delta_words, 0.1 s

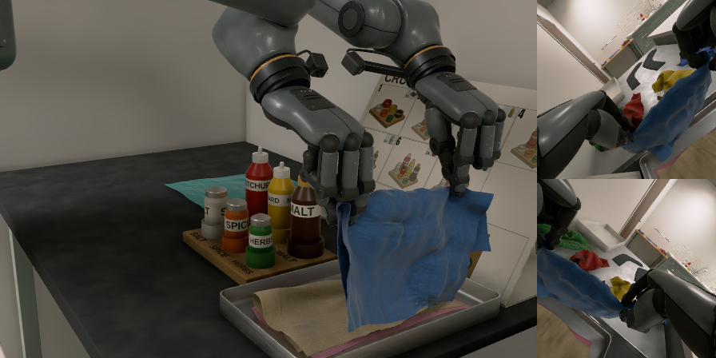R 75 212 603, 8 99 -11, 60 -14 -79, 0, tips 16 41 122, 24 54 123, 6 45 63, -14 43 56. L 230 209 703, 10 99 -13, -48 16 86, 0, tips 14 -40 124, 24 -49 125, 6 -45 63, -14 -43 56. Base. Camera 390, 0 28 96, 100 -1 0

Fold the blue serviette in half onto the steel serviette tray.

R right 9 up 10 near 14 tipnear 2 tipright 1t503515494i499486494m500500500r500500500 L right 9 up 10 near 13 tipnear 1t506476490i498521490m500500500r500500500 B500500500
